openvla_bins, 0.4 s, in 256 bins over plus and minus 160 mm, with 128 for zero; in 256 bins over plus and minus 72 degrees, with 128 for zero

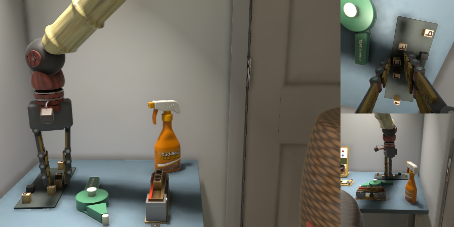R -266 146 866, 2 97 24, -96 8 -25, 30. Base. Camera 381, -1 -97 -24

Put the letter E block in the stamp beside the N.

128 128 128 128 128 128 1 128 128 128
